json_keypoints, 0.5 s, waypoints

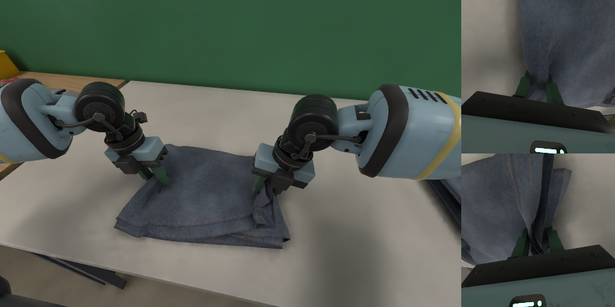R 481 -21 847, -1 24 -97, -1 -97 -24, 32. L 466 239 847, 0 -22 -98, -1 -98 22, 28. Base. Head 10 45. Camera 220 14 1224, 70 12 -71, 17 -98 0
{"right": {"points": [482.0, -50.1, 963.7, 481.6, 3.9, 853.4, 481.0, -46.9, 840.9]}, "left": {"points": [465.9, 264.8, 964.5, 466.0, 215.4, 852.5, 466.3, 262.1, 842.1]}, "base": [0.0, 0.0, 0.000], "head": [0.174, 0.787]}

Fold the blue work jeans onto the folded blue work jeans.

{"right": {"points": [483.3, -40.6, 961.3, 481.6, 6.5, 849.3, 481.4, -31.1, 840.2]}, "left": {"points": [466.9, 256.6, 961.6, 466.7, 212.4, 848.6, 467.0, 248.3, 840.5]}, "base": [0.0, 0.1, 0.000], "head": [0.173, 0.788]}
